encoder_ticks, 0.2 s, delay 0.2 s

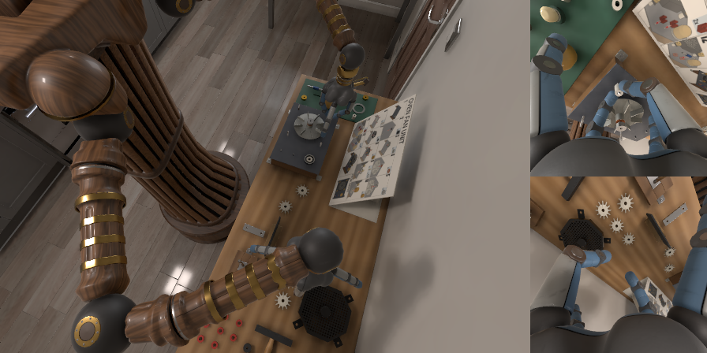R joints 70 86 -84 107 88 -97 -48, 632 -436 1136, 0 0 -100, 10 99 0, 44, tips 0 -32 179, 146 0 157, 0 32 179, -146 0 157. L joints 49 88 -107 103 -91 70 42, 661 222 973, -2 -10 -99, 98 -20 0, 10, tips 0 14 178, 116 0 177, -1 -15 178, -116 0 177. Torso joints 419. Base. Camera 558 -538 1938, -11 39 -91, 98 22 -2
2845,3031,1094,3265,3051,949,1505,44,0,-32,179,146,0,157,0,32,179,-146,0,157,2609,3052,836,3225,1011,2845,2528,10,0,14,178,116,0,177,-1,-15,178,-116,0,177,419,0,0,2048

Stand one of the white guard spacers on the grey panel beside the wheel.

2845,3031,1094,3265,3051,949,1505,44,0,-31,179,146,0,157,0,31,179,-146,0,157,2608,3044,827,3221,1001,2838,2528,0,0,6,173,116,0,178,2,-2,171,-116,0,177,419,0,0,2048
